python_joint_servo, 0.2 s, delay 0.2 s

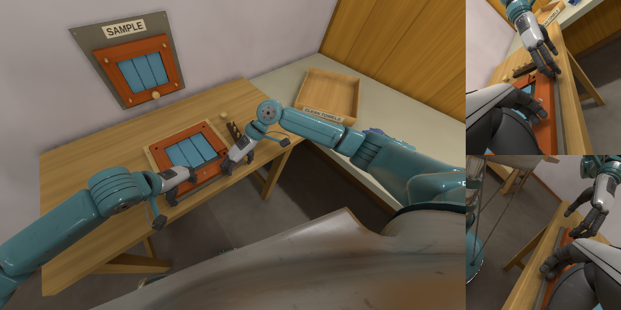R joints 44 41 -52 100 86 -75 -60, 399 -144 892, 0 0 -100, -19 98 0, 68, tips 15 5 124, 21 88 125, 4 88 125. L joints 42 36 -64 129 34 -75 27, 356 51 922, 0 2 -100, -65 76 2, 66, tips 15 -6 125, 21 -87 125, 4 -88 126. Torso joints 358. Base. Camera 119 -23 1403, 54 -19 -82, -33 -94 0
right.servo_j([0.772, 0.721, -0.913, 1.742, 1.500, -1.301, -1.041])
right.gripper.move(0.068)
right.move_thumb(0.015, 0.005, 0.124)
right.move_index(0.021, 0.088, 0.125)
right.move_middle(0.004, 0.088, 0.125)
left.servo_j([0.731, 0.625, -1.113, 2.248, 0.595, -1.303, 0.476])
left.gripper.move(0.066)
left.move_thumb(0.015, -0.006, 0.125)
left.move_index(0.021, -0.087, 0.125)
left.move_middle(0.004, -0.088, 0.126)
torso.move(0.358)
base.move(0.000, 0.000, 0.000)

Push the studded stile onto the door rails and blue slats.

right.servo_j([0.769, 0.722, -0.913, 1.742, 1.496, -1.295, -1.042])
right.move_index(0.021, 0.087, 0.125)
left.servo_j([0.768, 0.756, -1.128, 2.236, 0.862, -1.120, 0.137])
left.move_thumb(0.015, -0.007, 0.125)
left.move_index(0.021, -0.088, 0.125)
left.move_middle(0.004, -0.087, 0.126)
